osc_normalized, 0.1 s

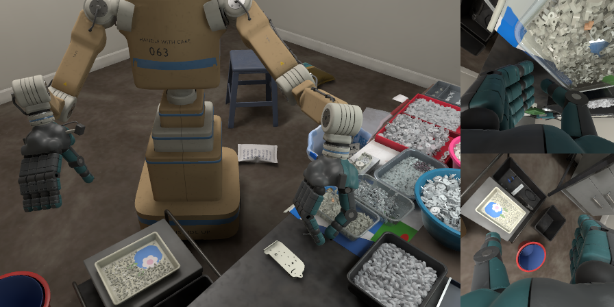R 643 -251 764, 43 22 -88, 89 -26 37, 156, tips 0 -96 181, 43 93 184, 14 93 184, -14 93 184, -43 93 184. L 795 420 764, 46 -12 -88, 2 99 -12, 13, tips 0 21 181, 43 -18 183, 14 -18 183, -14 -18 183, -43 -18 183. Camera 1357 188 1457, -78 1 -63, 1 100 0

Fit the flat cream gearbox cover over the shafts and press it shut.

[0.000, 0.000, 0.000, 0.000, 0.000, 0.000, -1.00, 0.000, 0.000, 0.000, 0.000, 0.000, 0.000, 0.000, 0.000, 0.000, 0.000, 0.000, 0.000, 0.000, 0.000, 0.000, 0.008, 0.001, 0.003, 0.000, 0.000, 0.000, 0.83, 0.000, 0.000, 0.000, 0.000, 0.000, 0.000, 0.000, 0.000, 0.000, 0.000, 0.000, 0.000, 0.000, 0.000, 0.000]
